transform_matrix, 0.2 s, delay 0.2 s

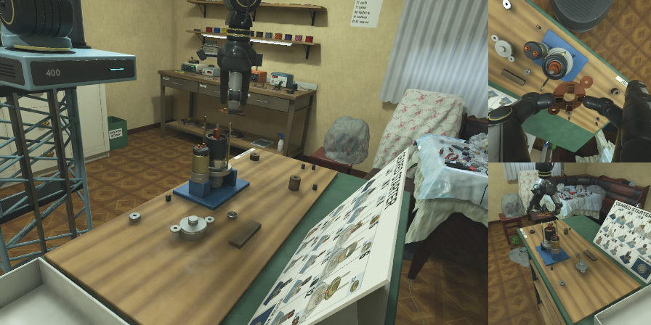R 570 166 245, 0 2 -100, -44 90 2, 46, tips 0 -37 160, 30 110 169, 0 32 161, -30 108 169. Base. Camera 913 -564 426, -35 86 -38, 91 41 10
matrix: -0.899 -0.438 0.003 0.570 -0.438 0.899 0.023 0.166 -0.013 0.019 -1.000 0.245; gripper: 0.046; thumb: 0.000 -0.037 0.160; index: 0.030 0.110 0.169; middle: 0.000 0.032 0.161; ring: -0.030 0.108 0.169
base: 0.000 0.000 0.000

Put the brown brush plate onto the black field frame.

matrix: -0.792 -0.611 -0.008 0.552 -0.611 0.791 0.017 0.121 -0.004 0.019 -1.000 0.256; gripper: 0.032; thumb: 0.000 -0.033 0.158; index: 0.030 0.115 0.165; middle: 0.000 0.027 0.159
